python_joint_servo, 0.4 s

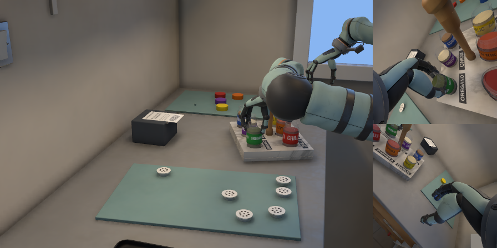R joints 88 70 -51 85 117 -82 22, 631 -239 146, 0 0 -100, 80 61 0, 54, tips 13 6 105, 20 72 105, 5 73 105. L joints 107 66 -83 105 90 -80 93, 605 162 87, 1 0 -100, -100 0 -1, 36, tips 14 -15 104, 21 -63 105, 5 -65 105. Torso joints 157. Base. Camera -95 1113 530, 67 -65 -35, -70 -72 -1
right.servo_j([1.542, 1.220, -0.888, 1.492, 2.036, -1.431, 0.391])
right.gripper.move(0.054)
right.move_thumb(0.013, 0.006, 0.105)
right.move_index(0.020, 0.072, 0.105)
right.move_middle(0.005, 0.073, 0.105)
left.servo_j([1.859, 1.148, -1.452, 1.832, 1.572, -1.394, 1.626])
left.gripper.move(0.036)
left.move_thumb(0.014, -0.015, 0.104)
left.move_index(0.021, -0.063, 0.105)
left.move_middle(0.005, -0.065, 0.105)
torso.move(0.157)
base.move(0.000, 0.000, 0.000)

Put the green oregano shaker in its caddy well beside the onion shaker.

right.gripper.move(0.055)
right.move_thumb(0.013, 0.005, 0.105)
left.servo_j([1.853, 1.147, -1.453, 1.834, 1.564, -1.390, 1.629])
left.gripper.move(0.022)
left.move_thumb(0.014, -0.025, 0.102)
left.move_index(0.020, -0.059, 0.104)
left.move_middle(0.005, -0.058, 0.103)
base.move(0.000, 0.000, 0.001)
